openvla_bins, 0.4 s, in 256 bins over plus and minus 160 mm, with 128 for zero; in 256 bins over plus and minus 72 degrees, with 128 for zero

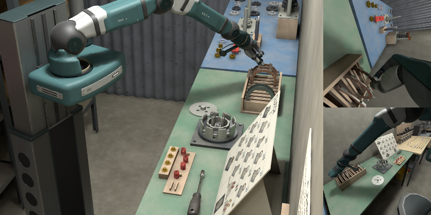R 412 -182 2127, 62 77 18, 31 -45 84, 0, tips 15 37 124, 17 52 125, 6 44 74. Base. Camera 1041, -2 -86 -50

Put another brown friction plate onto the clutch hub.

128 115 121 128 128 128 1 128 131 127 129 125 126 128 128 125 128 128 128
